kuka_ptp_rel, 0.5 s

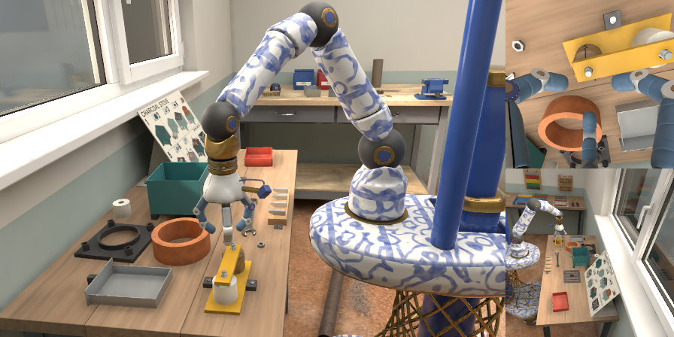R joints 3 25 44 110 -23 53 7, 413 225 97, 0 0 -100, 70 71 0, 53, tips 0 -35 136, 30 18 136, -30 17 136. Torso joints 514. Base. Camera 251 930 523, 13 -92 -36, -99 -13 -2

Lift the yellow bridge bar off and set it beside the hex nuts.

PTP_REL {A1 -14.57, A2 3.05, A3 -11.09, A4 -3.78, A5 2.72, A6 -2.34, A7 41.74}
GRIP(53.7)
